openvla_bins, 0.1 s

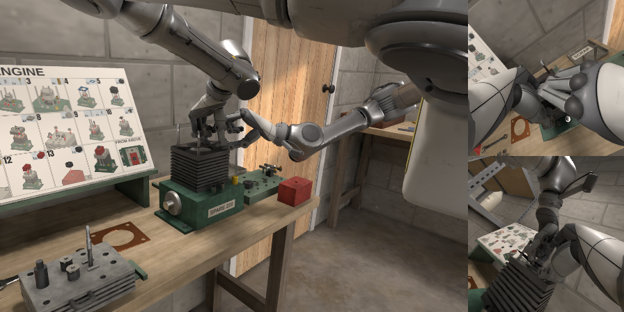R -36 -49 816, -89 41 18, -45 -86 -23, 18, tips 15 27 134, 16 76 135, 7 47 80, -11 44 71. L -56 -27 809, 9 96 27, 72 13 -68, 12, tips 16 -31 122, 18 -71 124, 7 -47 79, -11 -43 70. Base. Camera 422, 6 -95 -29

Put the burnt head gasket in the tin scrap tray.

128 128 128 128 128 128 45 128 128 128 128 128 128 128 128 128 128 128 128 128 123 126 128 128 128 29 128 128 128 128 128 128 128 128 128 128 128 128 128 128 128
